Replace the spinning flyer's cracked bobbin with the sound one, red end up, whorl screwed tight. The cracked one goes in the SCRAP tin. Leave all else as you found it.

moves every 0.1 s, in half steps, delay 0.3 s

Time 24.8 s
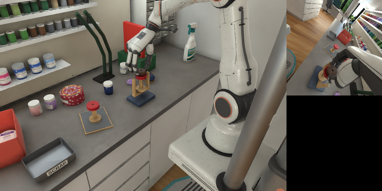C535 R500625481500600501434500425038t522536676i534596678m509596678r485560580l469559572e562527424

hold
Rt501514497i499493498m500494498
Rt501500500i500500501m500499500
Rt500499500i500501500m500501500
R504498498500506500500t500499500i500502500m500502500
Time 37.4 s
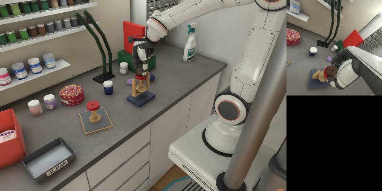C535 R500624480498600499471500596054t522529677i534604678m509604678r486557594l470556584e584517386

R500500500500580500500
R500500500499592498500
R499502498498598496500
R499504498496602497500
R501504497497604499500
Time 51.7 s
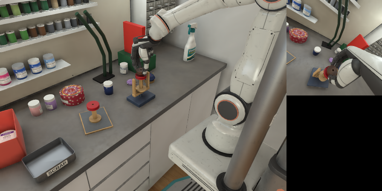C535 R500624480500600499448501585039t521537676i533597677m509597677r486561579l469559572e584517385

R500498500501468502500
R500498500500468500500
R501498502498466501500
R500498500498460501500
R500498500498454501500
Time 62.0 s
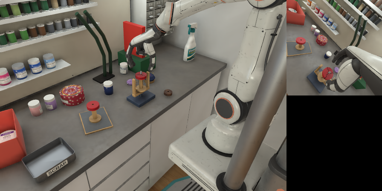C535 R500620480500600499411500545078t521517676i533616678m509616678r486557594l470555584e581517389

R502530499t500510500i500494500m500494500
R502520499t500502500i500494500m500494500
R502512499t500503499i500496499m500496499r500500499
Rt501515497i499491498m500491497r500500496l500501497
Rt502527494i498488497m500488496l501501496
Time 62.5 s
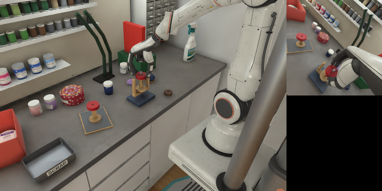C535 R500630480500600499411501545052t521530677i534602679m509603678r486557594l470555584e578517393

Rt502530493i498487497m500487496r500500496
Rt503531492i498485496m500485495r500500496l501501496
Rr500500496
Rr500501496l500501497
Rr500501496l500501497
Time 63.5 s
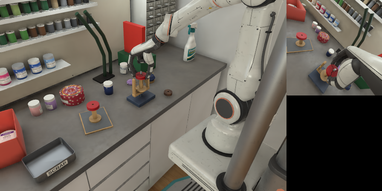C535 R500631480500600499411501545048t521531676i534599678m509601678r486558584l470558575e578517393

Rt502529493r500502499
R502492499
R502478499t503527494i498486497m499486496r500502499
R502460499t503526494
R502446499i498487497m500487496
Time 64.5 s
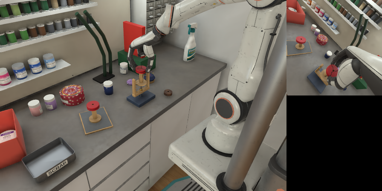C535 R500621480500600499411500545049t522530677i534600678m509601678r486560579l469559572e581517388

R502444499t502525494
R502460499
R500482500
R501496502t502526494
hold
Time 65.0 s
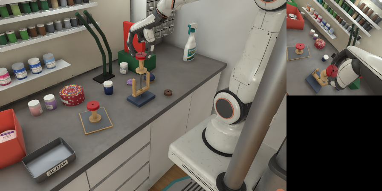C535 R500601480500600499411500546049t522530676i534599678m509601678r486560579l469559572e584517383

hold
hold
hold
R500500500
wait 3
R484498479500496500500
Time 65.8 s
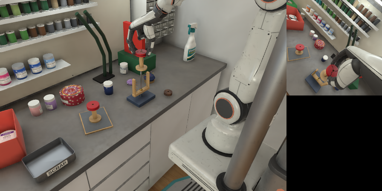C535 R500600480500600499411501545049t522530676i534599678m509601678r486560579l469559572e584517384

R466498455500492500500
R451498436500488500500
R443498424498484501500
R436498416499482503500
R433498416499482503500
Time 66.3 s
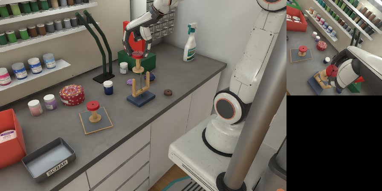C535 R494601474501600499409501542049t522530676i534599678m509601678r486560579l469559572e585517383

R433498416498482501500
R433500416498480501500
R436500416499480503500
R435498415499480503500
R433496416496480502500
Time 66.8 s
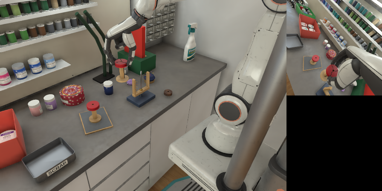C535 R475601449501600500403501524049t522530676i534599678m509601678r486560579l469559572e587517383

R433498416496478502500
R433498416497478504500
R434498417497478504500
R433498416496478502500
R433498416496480502500
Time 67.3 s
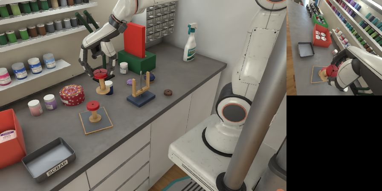C535 R456601426501600500400501504049t522530676i534599678m509601678r486560579l469559572e582517388

R433498416499480503500
R433498416499480503500
R436498416497480504500
R437498418497480504500
R434502417496480502500
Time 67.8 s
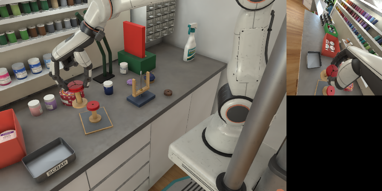C535 R437601402502600500401502484049t522530676i534599678m509601678r486560579l469559572e568518391

R436514421496480502500
R445542432497482504500
R457566446497482504500
R476578468497484504500
R489580488497486504500
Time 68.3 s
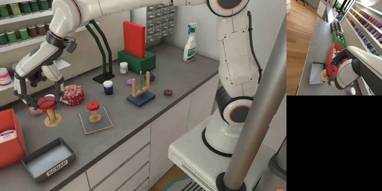C535 R421603382502600500405502467049t522530676i534599678m509601678r486560579l469559572e554521390

R499566498499490503500
R501548502498494501500
R503524501
R502508504
hold
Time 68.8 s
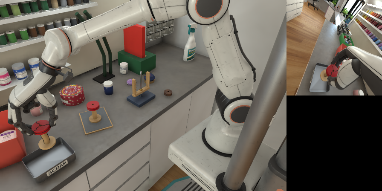C535 R416623375502600500411501455049t522530676i534599678m509601678r486560579l469559572e542526390

hold
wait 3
R504496500
hold
hold
hold
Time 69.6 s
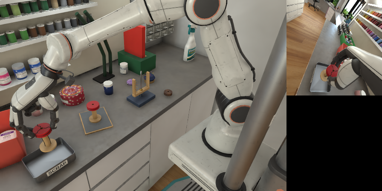C535 R417625376501600499411501455049t522530676i534599678m509601678r486560579l469559572e541527390

R497518499
R493538499
R492558498
R493564499
R498560501
R501550502
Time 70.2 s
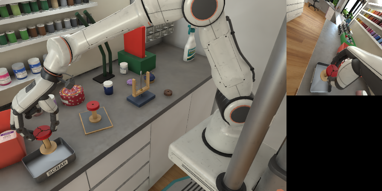C535 R416630376502600499411501455049t522530676i534599678m509601678r486560579l469559572e539528390

R500532500
R502522499
R502512499
R504510500
R504506500
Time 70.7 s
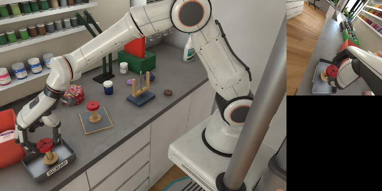C535 R414645375502600499411501455049t522530676i534599678m509601678r486560579l469559572e532532391

hold
hold
R502502499500498500500t500513498i499493499m500493499
Rt500501500i500499500m500499500
R503502501t500499500i500501500m500501500
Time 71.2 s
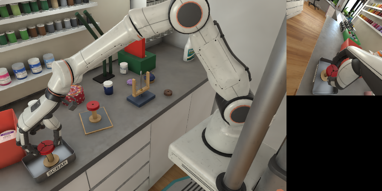C535 R414647375501600499411501455049t522530676i534599678m509601678r486560579l469559572e531532391

Rt500499500i500502500m500502500
Rt500499500i500503500m500502500
R503494501t500498500i500503500m500503500
R503472501t500492500i500509500m500508500r500500504l501498505
R503444501501502502500t500488500i500514500m500513500r500498505l500498504
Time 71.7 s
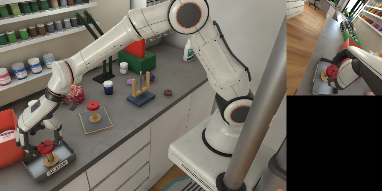C535 R414648375501600499411501454054t521527677i534602678m509603678r486560579l469559572e531533391

R503418501501506502500t500489500i500513500m500512500r500496506l501497508
R504404500500508500500r500498508l500499505
R504396503499510498500t500498500
R508398510499510498500r500501505l501500502
R519406531500510500500r500500503l501500502
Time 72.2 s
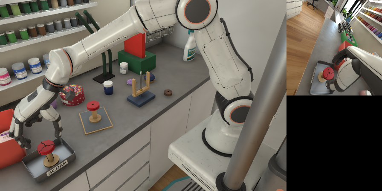C535 R414634376500600499410500457080t521515677i534617678m509617678r486557586l469556579e536530391

R531422553502512499500r500500503l501500502
R542450573502512499500l500500502
R549476585499512498500r500500501l500500502
R553492592499512498500l500499502
R553496594502512499500
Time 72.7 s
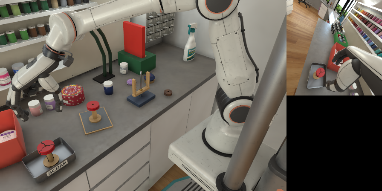C535 R419610384500600499406500467083t521514677i534618678m509618678r486557593l470556583e548524391

R554500591502512499500
R555502593501512497500
R553504594501512497500
R552510592502512499500
R550526587502512499500
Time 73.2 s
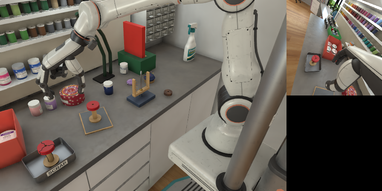C535 R433608409500600498402499478083t521514677i534618678m509618678r486557594l469555585e560520394

R545544578501512497500
R534562559501510497500
R522570536502508499500
R511562517502506499500
R506546506502506499500
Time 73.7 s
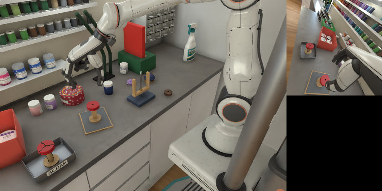C535 R446617433500600498400500490083t521514677i534618678m509618678r486557594l469555585e565519397

R503524501
hold
hold
hold
R497526504t500506500i500495500m500494500
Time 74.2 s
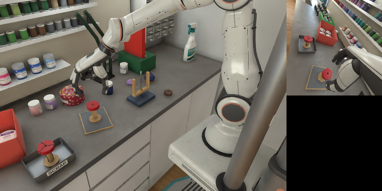C535 R447628435501600498400501494083t521514677i534618678m509618678r486557594l469555585e562520399

R493554504t500511500i500489500m500489500
R495566503t500512500i500488500m500488500
R496560502t500511500i500488500m500487500
R499548503501500502500t500510500i500494500m500494500
R503532501t500508500i500494500m500494500
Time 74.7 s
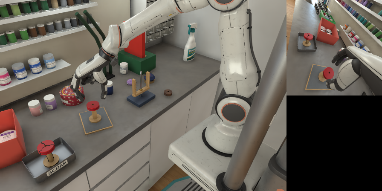C535 R446638435501600498400501494063t521524677i534608678m509608678r486557594l469555585e557521401

R504514500t500498500i500498500m500499500
R502504499t501509498i499493499m500493498r500500498l501501498
Rt502521495i498488497m500488496r500500496l501501496
Rt503531492i498485496m499485495r500500496
Rr500500496l501501496
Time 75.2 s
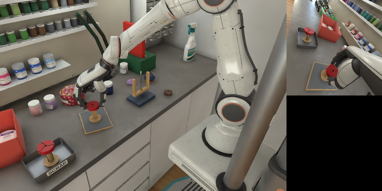C535 R445645436501600499400500494051t521529677i534601678m509601678r486557594l470555584e553523403

Rt503531492i498484496m500485495r500500496l501501496
Rr500500496
Rr499501496l500501497
Rr499501496l500501497
Rt502530493r500501496l500501497
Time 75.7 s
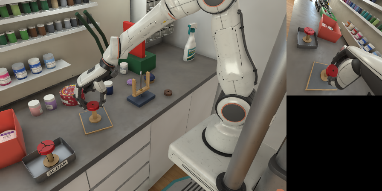C535 R445646436500600499400500494048t522531676i534600678m509600678r486557587l470557578e553523403

Rt502529493i498484497r500501496l500501497
hold
R503494501t502528493i498485497m499486496r499502498l500501498
R503474501500502500500t502527494i498486497
R502448499500506500500t502525494m499487496r499502499
